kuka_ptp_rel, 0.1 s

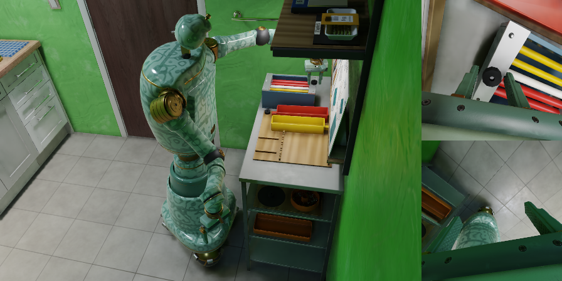R joints 37 -11 66 109 93 140 82, 322 -472 -3, 0 0 -100, -50 -86 0, 110. L joints 90 53 -88 61 120 -103 -35, 563 467 141, 0 0 -100, -96 -26 0, 46. Torso joints 323. Base. Camera 712 -1287 1255, -31 69 -65, 94 33 -10

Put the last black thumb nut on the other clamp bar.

L: PTP_REL {A1 0.91, A2 0.26, A3 0.06, A4 0.48, A5 0.68, A6 -1.31, A7 0.82}
